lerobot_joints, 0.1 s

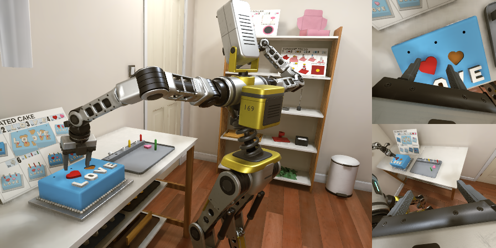R joints 96 93 -45 117 -43 85 -13, 303 -279 486, 40 67 -62, 83 -55 -5, 110. L joints 48 109 -79 85 -65 46 -37, 283 648 124, 31 3 -95, -10 -99 -6, 65. Torso joints 422. Base. Camera -621 931 527, 71 -65 -26, -67 -74 4
{"right_j1.pos": 95.9, "right_j2.pos": 93.3, "right_j3.pos": -44.9, "right_j4.pos": 117.0, "right_j5.pos": -42.9, "right_j6.pos": 85.3, "right_j7.pos": -13.1, "right_grip.pos": 100, "left_j1.pos": 48.0, "left_j2.pos": 108.6, "left_j3.pos": -78.7, "left_j4.pos": 85.2, "left_j5.pos": -65.0, "left_j6.pos": 46.1, "left_j7.pos": -37.2, "left_grip.pos": 59, "t1.pos": 421.6, "forward.pos": 0.0, "left.pos": 0.0, "turn_left.pos": 0.0}

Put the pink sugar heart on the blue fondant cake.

{"right_j1.pos": 96.0, "right_j2.pos": 93.0, "right_j3.pos": -44.7, "right_j4.pos": 116.7, "right_j5.pos": -43.0, "right_j6.pos": 85.6, "right_j7.pos": -12.9, "right_grip.pos": 100, "left_j1.pos": 46.9, "left_j2.pos": 109.1, "left_j3.pos": -75.0, "left_j4.pos": 94.2, "left_j5.pos": -73.5, "left_j6.pos": 45.1, "left_j7.pos": -22.7, "left_grip.pos": 59, "t1.pos": 420.3, "forward.pos": 0.1, "left.pos": 0.0, "turn_left.pos": 0.0}
